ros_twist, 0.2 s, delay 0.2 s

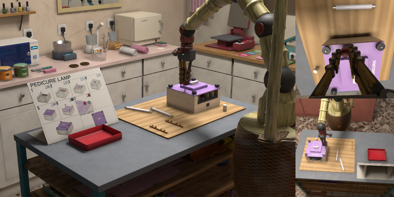R 632 -173 177, 1 -1 -100, 99 -16 2, 20. Base. Camera -692 1731 844, 61 -73 -31, -77 -64 0

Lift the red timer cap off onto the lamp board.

twist: {linear: {x: -0.125, y: 0.173, z: -0.168}, angular: {x: 0.00, y: 0.01, z: -0.67}}
gripper: {position: 0.013}
cmd_vel: {linear: {x: 0.000, y: 0.000}, angular: {z: 0.00}}
